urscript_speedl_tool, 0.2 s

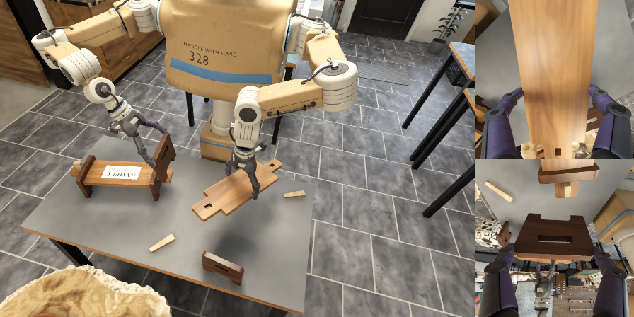R -218 618 609, 57 82 -8, 14 0 99, 120, tips 0 -71 147, 0 66 147. L 47 693 531, -1 100 -1, 68 0 -73, 104, tips 0 63 146, 0 -58 147. Base. Camera 872, 4 73 68, 100 -5 0

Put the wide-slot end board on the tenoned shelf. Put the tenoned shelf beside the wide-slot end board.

speedl(in_tool([0.000, 0.000, 0.000, 0.00, 0.00, 0.00]), a=5) # right
rq_move(44) # right
set_thumb([0.000, 0.000, 0.000]) # right
set_index([0.000, 0.000, 0.000]) # right
speedl(in_tool([-0.015, -0.091, -0.063, -0.02, -0.04, 1.02]), a=5) # left
rq_move(75) # left
set_thumb([0.000, 0.000, 0.000]) # left
set_index([0.000, 0.000, 0.000]) # left
set_base([0.000, 0.000, 0.00])
